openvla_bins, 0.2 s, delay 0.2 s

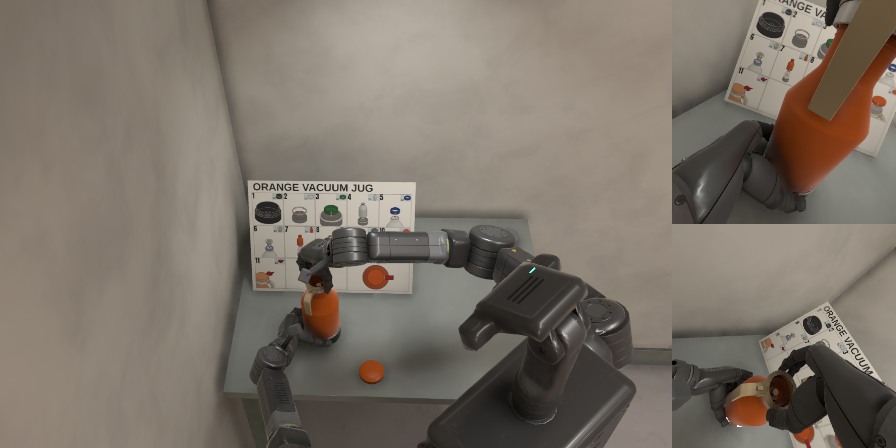R -43 126 1505, 4 67 74, -63 -56 54, 51, tips 15 11 124, 24 78 125, 6 78 125, -10 43 56, -22 41 51. L -43 258 1643, 75 11 65, 44 66 -61, 85, tips 15 2 125, 24 -98 126, 6 -97 125, -10 -43 56, -22 -42 51. Base. Camera 1418, -4 -67 -74

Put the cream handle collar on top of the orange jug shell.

128 128 128 129 170 174 96 128 128 128 128 128 128 128 128 128 128 128 128 128 128 128 128 128 128 128 128 128 185 128 128 128 128 128 128 128 128 128 128 128 128 128 128 128 128 128 128
